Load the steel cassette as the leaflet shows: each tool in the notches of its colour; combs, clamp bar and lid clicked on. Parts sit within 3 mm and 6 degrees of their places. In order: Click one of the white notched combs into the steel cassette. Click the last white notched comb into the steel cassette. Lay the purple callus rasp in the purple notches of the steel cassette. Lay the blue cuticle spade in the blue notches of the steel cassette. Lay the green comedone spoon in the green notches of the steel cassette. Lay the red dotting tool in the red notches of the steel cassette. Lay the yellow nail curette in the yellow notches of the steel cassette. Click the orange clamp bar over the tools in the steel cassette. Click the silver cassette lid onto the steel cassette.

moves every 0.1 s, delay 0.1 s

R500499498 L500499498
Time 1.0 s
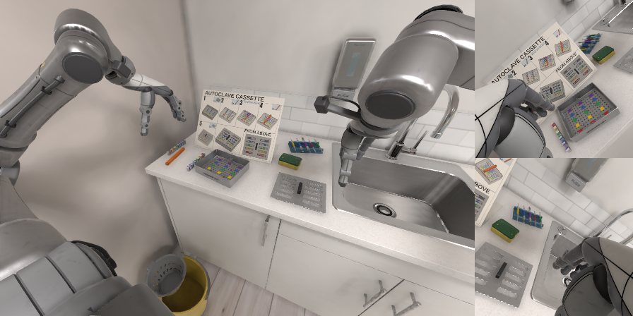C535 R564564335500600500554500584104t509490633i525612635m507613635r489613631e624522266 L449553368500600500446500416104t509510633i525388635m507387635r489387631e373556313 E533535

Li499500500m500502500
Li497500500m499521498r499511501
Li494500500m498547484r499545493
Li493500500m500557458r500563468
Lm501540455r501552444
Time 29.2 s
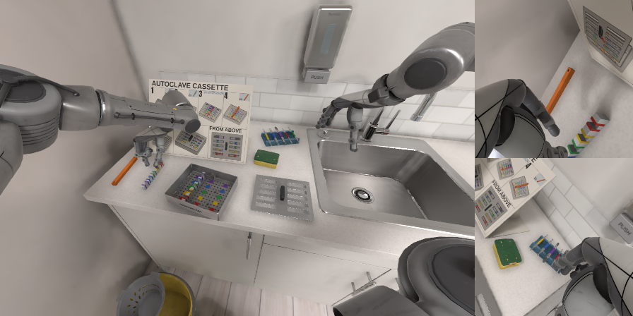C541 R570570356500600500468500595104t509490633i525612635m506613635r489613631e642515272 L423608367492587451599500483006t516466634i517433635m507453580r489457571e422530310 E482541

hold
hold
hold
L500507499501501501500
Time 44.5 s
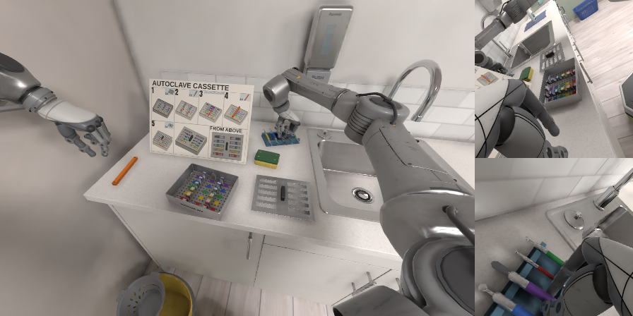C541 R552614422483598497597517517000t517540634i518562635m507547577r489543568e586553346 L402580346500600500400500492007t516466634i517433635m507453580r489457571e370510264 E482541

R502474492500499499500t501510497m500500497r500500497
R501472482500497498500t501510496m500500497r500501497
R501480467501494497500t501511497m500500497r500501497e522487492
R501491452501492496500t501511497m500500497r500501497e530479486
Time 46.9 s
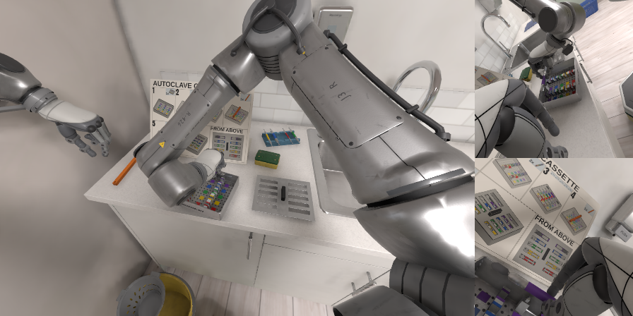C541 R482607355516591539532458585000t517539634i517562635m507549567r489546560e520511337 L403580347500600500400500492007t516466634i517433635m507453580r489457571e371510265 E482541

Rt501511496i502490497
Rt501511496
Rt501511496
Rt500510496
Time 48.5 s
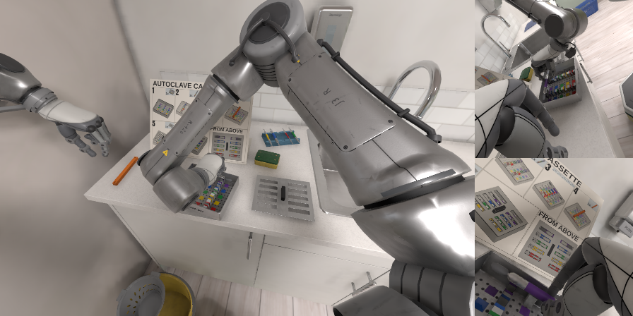C541 R482612355512591541533458584000t517539634i517562635m507549567r489546560e519515338 L403580347500600500400500492007t516466634i517433635m507453580r489457571e370510265 E482541

R501508499t501511496
R501505499t501511497
R501503499t500510497
Rt500509497
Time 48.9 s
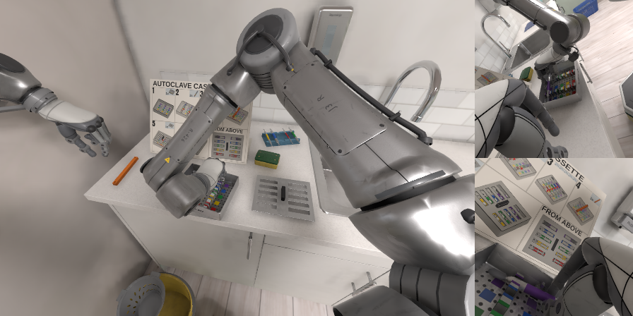C541 R482615355511591541534458584000t517541634i517563636m507549567r489546560e518517338 L403580347500600500400500492007t516466634i517433635m507453580r489457571e370510265 E482541

Rt500509497
Rt500509497
Rt500509497
R501500499t500504499i501494498
Rt500499500i500499500
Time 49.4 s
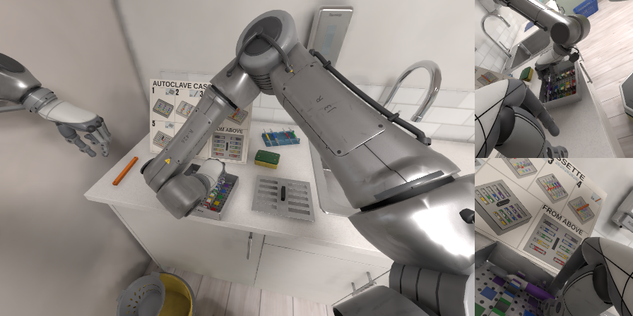C541 R482616355511591541534458584000t517541634i517563636m507549567r489546560e518518338 L402580346500600500400500492007t516466634i517433635m507453580r489457571e370510265 E482541

Ri500501500
hold
R502500499t500499500i500501500
hold
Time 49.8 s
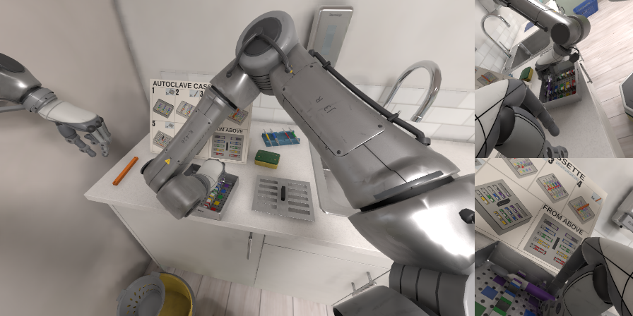C541 R482616355511591541534458584001t517539634i517565636m507549567r489546560e518518338 L403580347500600500400500492007t516466634i517433635m507453580r489457571e370510265 E482541

R501494497t500498500i500502500m500500501r500499501
R499485494t500498500
R501476493t500498500m500500502r500499504
R507470493499501500500t500498500m500497505r500499506
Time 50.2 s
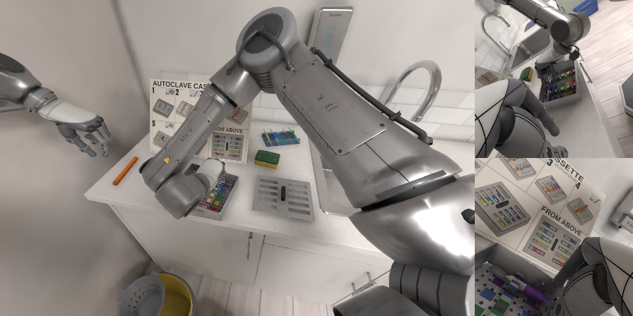C541 R482612353511591541533458584004t516537634i517566636m507549568r489545561e518514337 L403580347500600500400500492007t516466634i517433635m507453580r489457571e370510265 E482541

R520474492497504501500m500498509r500499506
R535485488495507502500m500500506r500499506
R550495487493511503500t500499501m500500504
R561499487491514504500m500500502r500499503
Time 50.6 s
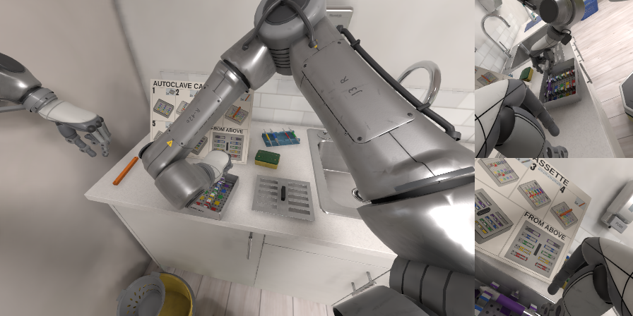C541 R492604350512593536540463584005t516536634i517567636m507547576r489544569e531507339 L403580347500600500400500492007t516466634i517433635m507453580r489457571e371510265 E482541

R568500492489517506500m500500502
R571500500488520507500m500500502
R570499512487521508500m500500502e591498496
R566500526487522509500
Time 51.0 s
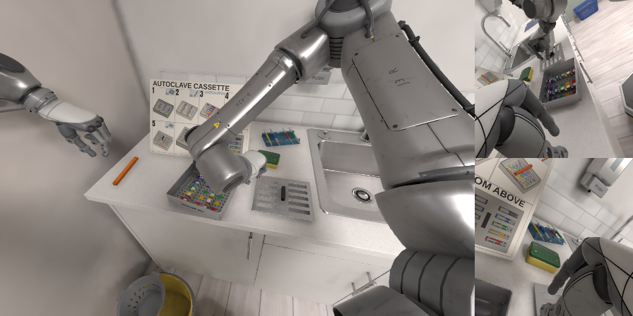C541 R519604348509598518563480575006t516535635i517567636m507547579r489543571e564505341 L402580347500600500400500492007t516466634i517433635m507453580r489457571e370510265 E482541

R558499540488523511500
R548499553490522511500
R537499561492520511500
R526499566493518511500
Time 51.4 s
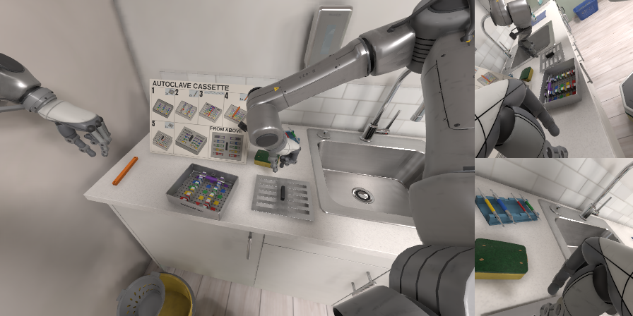C541 R540604366497600500585503553006t516535635i517567636m507547579r489543571e593510334 L402579347500600500400500492007t516466634i517433635m507453580r489457571e370510265 E482541

R517499568495516511500e504515505
R511499569497514510500
R505499569498513509500
R501500568498512508500
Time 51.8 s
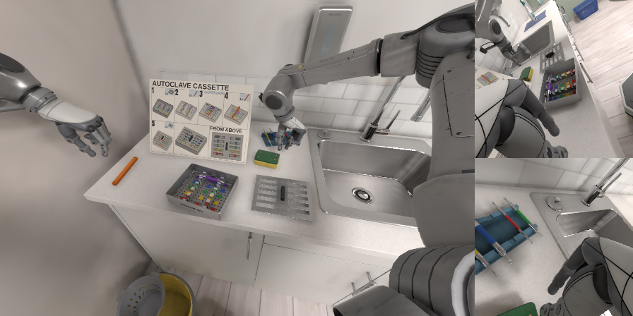C541 R546603394481598494593520532006t516535635i517567636m507547580r489543571e592517338 L402580347500600500400500492007t516466634i517433635m507453580r489457571e370510265 E482541

R498501561499511507500
R496503550500509506500
R495506535501506504500
R496510518502503502500
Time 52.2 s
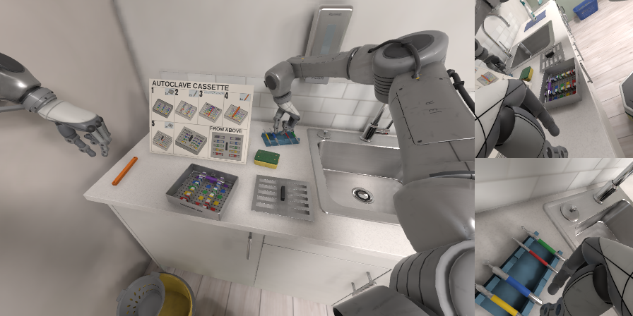C541 R546604418471595493594530517006t516535635i517567636m507547580r489543571e580527345 L402580346500600500400500492007t516466634i517433635m507453580r489457571e370510264 E482541

R497509506
R497505500
R498501499
hold
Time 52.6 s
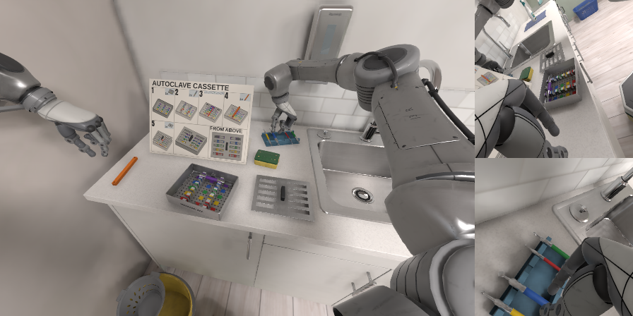C541 R545607422469595495594531516006t516535635i517567636m507547580r489543571e579530346 L402579346500600500400500492007t516466634i517433635m507453580r489457571e370510264 E482541

hold
hold
hold
R499498498
R498498498
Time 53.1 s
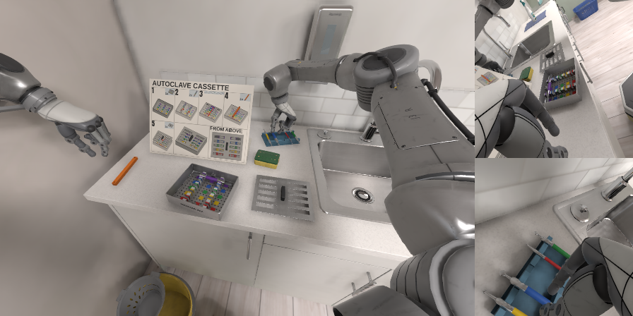C541 R545608422470595495594531516006t516535635i517567636m507547580r489543571e579530346 L402580346500600500400500492007t516466634i517433635m507453580r489457571e370510265 E482541

hold
hold
hold
R502505499t500499500
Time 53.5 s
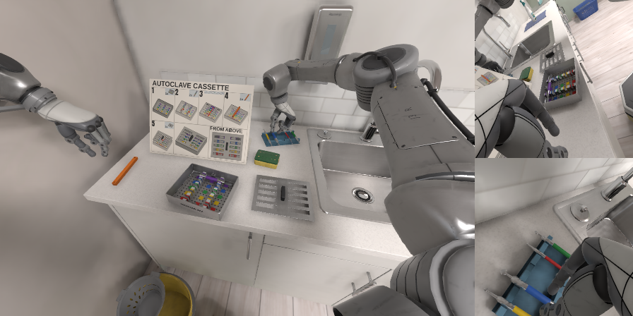C541 R544607422470595495594531516006t516535635i517567636m507547580r489543571e578530346 L402580346500600500400500492007t516466634i517433635m507453580r489457571e370510265 E482541

R502511499
R502515498500499500500
R501514498
R501510499
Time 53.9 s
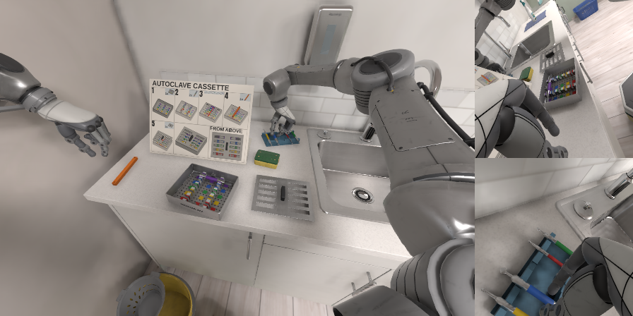C541 R545613422470595495594531517007t516534635i517567636m507547580r489543571e579532347 L402580346500600500400500492007t516466634i517433635m507453580r489457571e370510265 E482541

R500506499
hold
R500500498
hold
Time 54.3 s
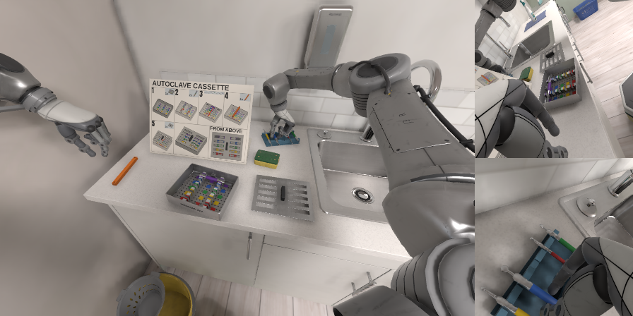C541 R545615422470595495594531517007t516534635i517567636m507547580r489543571e578534347 L402580346500600500400500492007t516466634i517433635m507453580r489457571e370510265 E482541

hold
Rt501503500i500497500
Rt501507500i500494500
Ri500494500
Rt501506500i501494500
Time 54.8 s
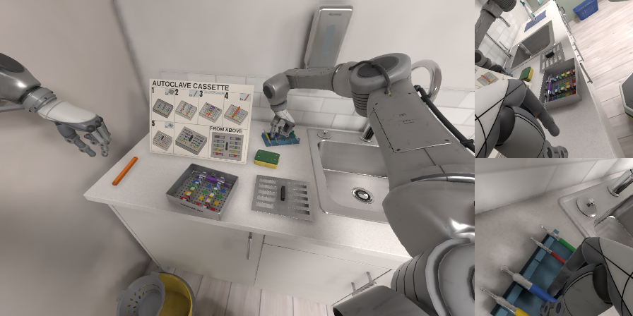C541 R545615422470595495594531517000t517539635i517563636m507547580r489543571e578533347 L402580346500600500400500492007t516466634i517433635m507453580r489457571e370510265 E482541

Rt501504499i501496499
Rt501508497i502492497m500500499r500500499
Rt501512495i502488495m500500496r500500497
Rt501512495i502488495
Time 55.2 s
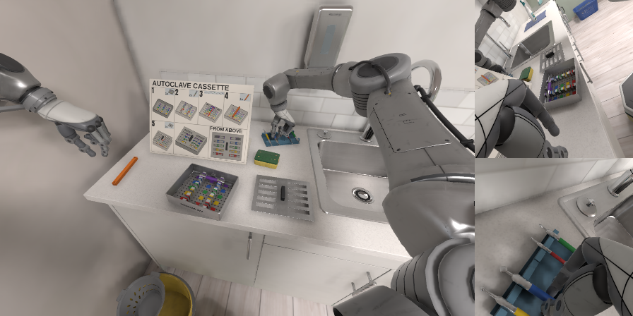C541 R545615422470595495594531517000t517540635i518561636m507547578r489543570e578533347 L402580346500600500400500492007t516466634i517433635m507453580r489457571e370510265 E482541

R501497499t501512496m500500497r500500497
R503490499t501512496m500500497r500500497
R505481498t501512496i501489496m500500497r500500497
R504473492500499500500t501512496m500500497r500501497
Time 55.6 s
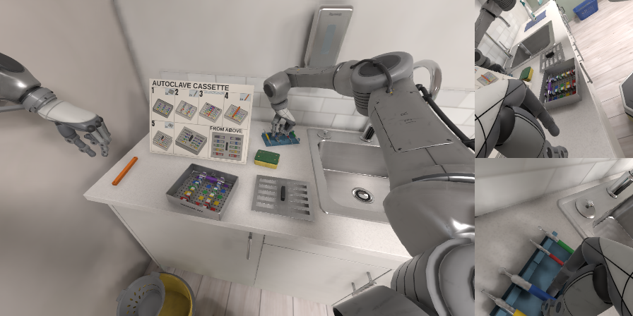C541 R546611422470595495594531517000t517540634i518561635m507547574r489543566e580532346 L402580346500600500400500492007t516466634i517433635m507453580r489457571e370510264 E482541

R502471483500498499500t501512496m500500497r500501497
R502479467500495498500e518476488
R502490451500492496500t501512496m500500497r500501497
R501497439501490495500
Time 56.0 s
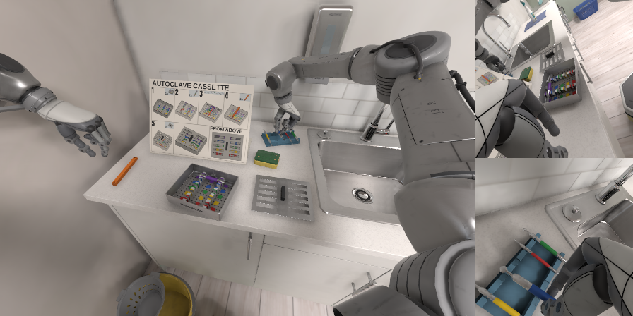C541 R547603409473596494593528523000t517540634i517561635m507547570r489544562e589521341 L402580346500600500400500492007t516466634i517433635m507453580r489457571e370510264 E482541

R498499432501488494500
R494499429501487494500t501512496m500501498r500502499
R489498429501486493500e510483487
R483498430502484492500e499484493
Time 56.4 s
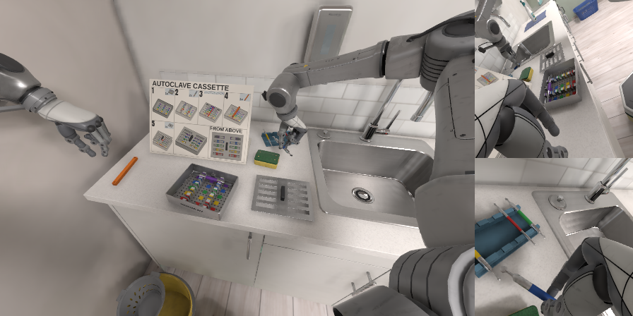C541 R545603381482598494589519541000t517540634i517561635m507548568r489547560e598513333 L402579346500600500400500492007t516466634i517433635m507453580r489457571e370510265 E482541

R477499431502483492500e488485500
R467499435503482492500
R458499441504480491500
R447499451506479491500
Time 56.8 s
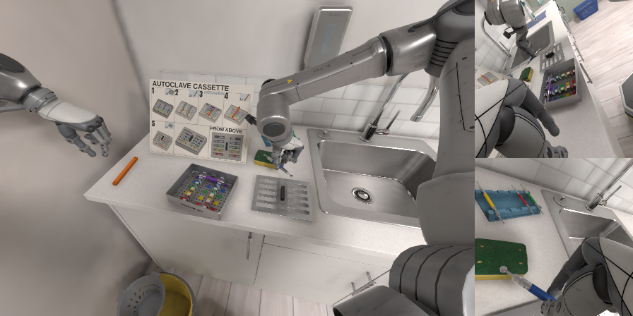C541 R533603355495600497577505564000t517540634i517561635m507548568r489547560e588507335 L402580347500600500400500492007t516466634i517433635m507453580r489457571e370510265 E482541

R438499463507478492500e415491519
R432500477507479493500
R429500489507480494500
R430500500507482495500
